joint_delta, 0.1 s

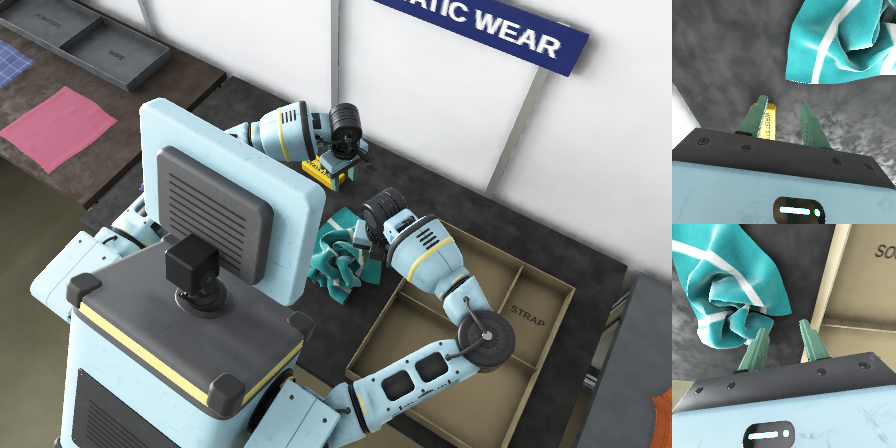R joints 136 38 -93 108 100 -92 50, 487 -154 112, 1 0 -100, 35 -94 0, 44. L joints 129 4 -85 54 -89 98 -57, 631 33 114, 0 0 -100, -95 30 0, 45. Torso joints 313. Base. Camera -38 -382 1184, 44 29 -85, 55 -83 0

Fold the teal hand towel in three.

R486501494502485511498500 L488500495511495489522500 B500500500
